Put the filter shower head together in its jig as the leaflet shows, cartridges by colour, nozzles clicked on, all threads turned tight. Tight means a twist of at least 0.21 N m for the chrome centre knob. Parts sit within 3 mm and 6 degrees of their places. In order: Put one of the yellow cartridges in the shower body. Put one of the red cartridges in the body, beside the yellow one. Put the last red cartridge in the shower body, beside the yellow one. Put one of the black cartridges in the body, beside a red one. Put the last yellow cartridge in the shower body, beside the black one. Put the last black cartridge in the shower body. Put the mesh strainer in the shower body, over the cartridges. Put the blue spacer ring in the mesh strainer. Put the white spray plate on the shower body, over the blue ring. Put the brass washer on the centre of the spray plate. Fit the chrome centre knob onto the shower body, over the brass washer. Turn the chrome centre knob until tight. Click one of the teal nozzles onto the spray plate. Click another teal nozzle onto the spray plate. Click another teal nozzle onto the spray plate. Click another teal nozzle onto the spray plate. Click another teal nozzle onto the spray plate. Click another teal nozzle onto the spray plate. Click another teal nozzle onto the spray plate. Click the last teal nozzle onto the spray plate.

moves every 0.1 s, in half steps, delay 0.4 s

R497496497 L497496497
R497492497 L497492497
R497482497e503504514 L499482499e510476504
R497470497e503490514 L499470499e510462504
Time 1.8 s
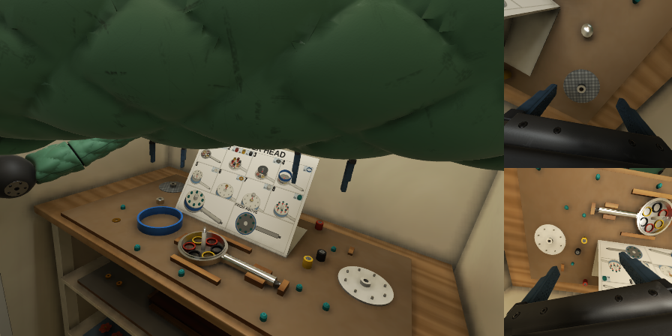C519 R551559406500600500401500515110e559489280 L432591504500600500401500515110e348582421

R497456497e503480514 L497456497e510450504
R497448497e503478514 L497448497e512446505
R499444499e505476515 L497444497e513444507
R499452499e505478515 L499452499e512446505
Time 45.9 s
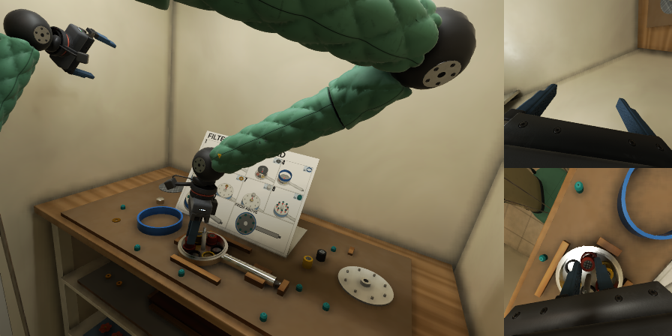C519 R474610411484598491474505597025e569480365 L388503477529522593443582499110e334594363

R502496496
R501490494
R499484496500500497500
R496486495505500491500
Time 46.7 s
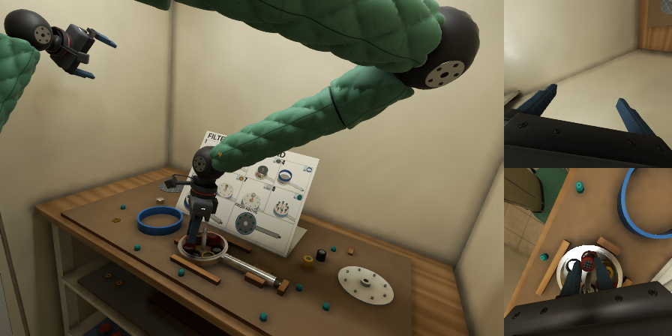C519 R475609411486599493474504597025e569480364 L388503477529522593442582499110e334594363

R499498498504500495500
hold
hold
R498496497
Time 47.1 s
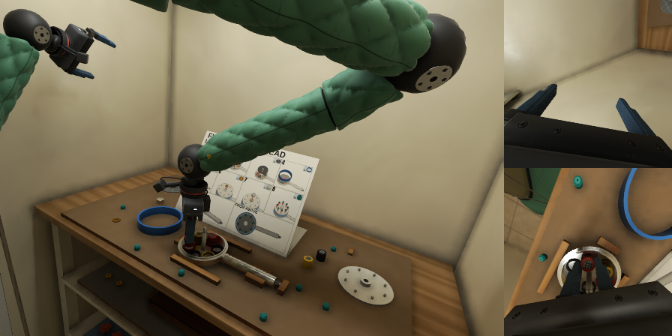C519 R474609411500600500475500597025e568482368 L387503477529522593443582499110e334594363

hold
hold
hold
hold
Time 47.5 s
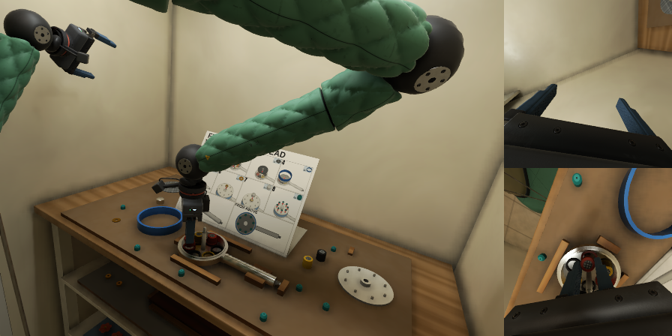C519 R474609411500600500475500597025e568482368 L388503477529522593443582499110e334594363

hold
R499498498497500510500
R500498500492500519500
R503496500490500523500e508482481
R501496502491500522500
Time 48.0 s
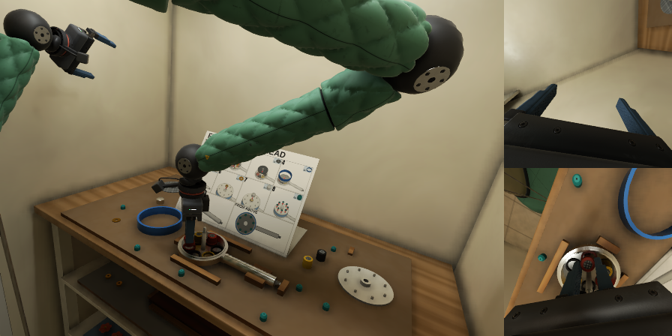C519 R474609411500600500475500597025e568482368 L388503477529522593443582499110e334594363

R498504501497500515500
R497512500
R499514498
R499512498
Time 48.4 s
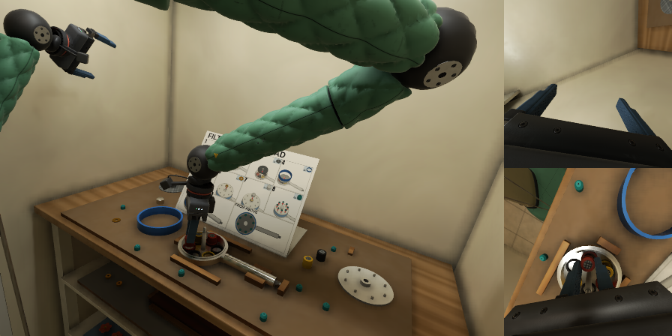C519 R474609411485599494474502597025e569479363 L388503477529522593443582499110e334594363

hold
R500510497
hold
hold
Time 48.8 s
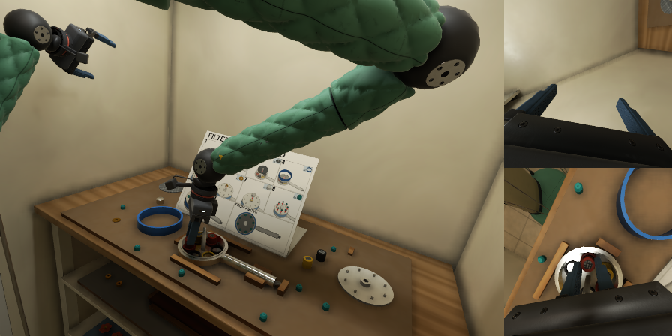C519 R474611411482598493474502597025e569480364 L387503477529522593443582499110e334594363

R502502496
R502494496
R500482497499500498500
R499480496500500497500
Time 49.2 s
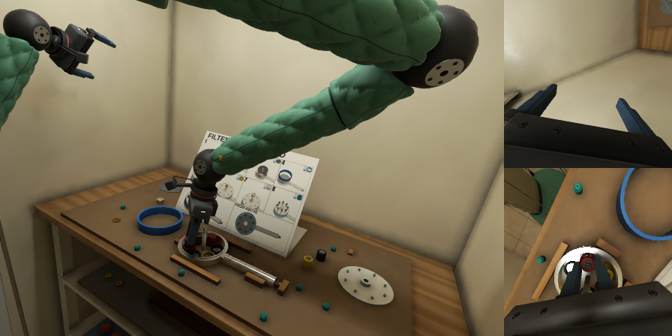C519 R474611412482598494474501597025e569480364 L388503477529522593443582499110e334594363

R496486495504500489500
R494494495507500480500
R492498496509500475500
R493498498509500478500
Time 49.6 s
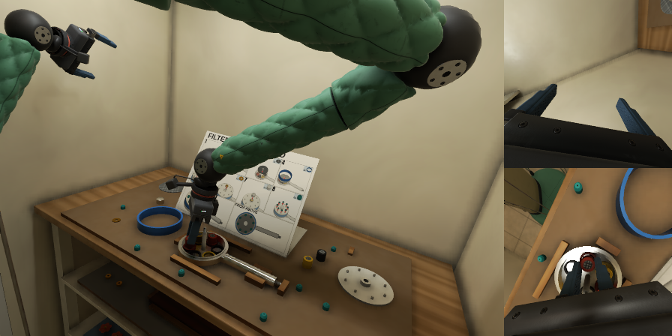C519 R475609411483598493474502597025e570480362 L388503477529522593443582499110e334594363

R496498498505500486500
hold
R500498497502500499500
R499496496
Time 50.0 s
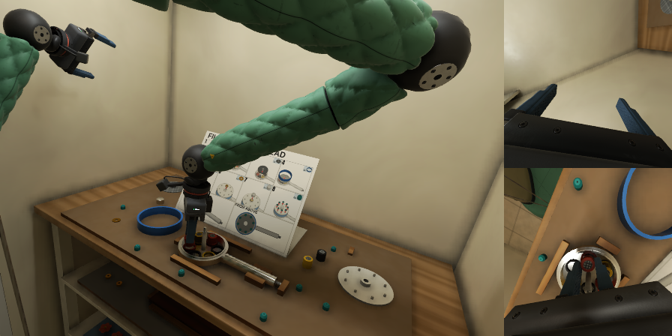C519 R474609411497600499475500597025e568482367 L387503477529522593443582499110e334594363

R498496497
hold
hold
R497498500
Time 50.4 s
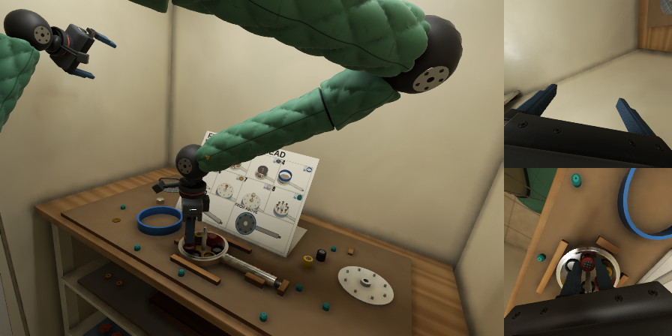C519 R474609411500600500475500597025e568482368 L388503477529522593443582499110e334594363

R497496500
R497496500
hold
hold
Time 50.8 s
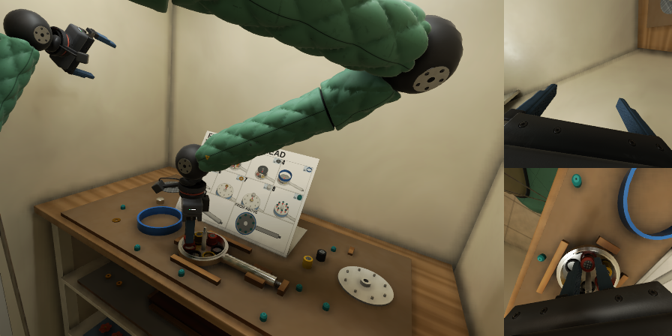C519 R474609411500600500474500597025e567482368 L388503477529522593443582499110e334594363

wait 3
R503498498498500514500
R509498498498500527500
R509502498500502523500
R503506498
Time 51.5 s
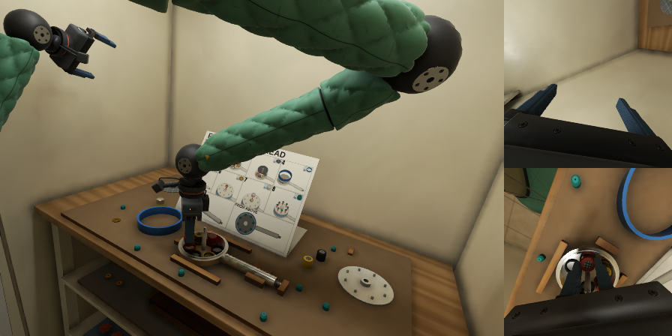C519 R473609411500600500475500597025e567482368 L388503477529522593443582499110e334594363

R499510498
R497512500e491504522
R496512498
R499514498500500500500
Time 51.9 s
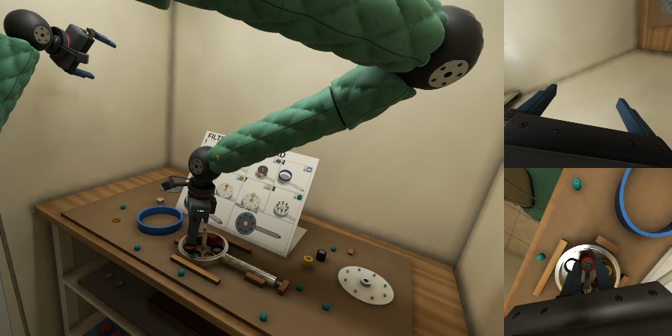C519 R475609411486599499475497597025e570480361 L388503477529522593442582499110e334594363

R500514497
hold
hold
hold
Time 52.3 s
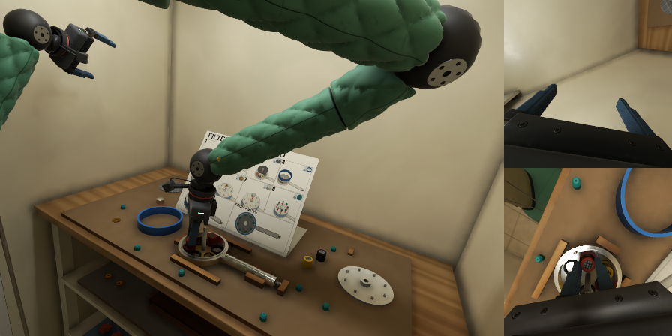C519 R475611411487599499475498597025e569480363 L387503477529522593443582499110e334594363

R502506499
R502500499
R502492499
R500488497502500496500
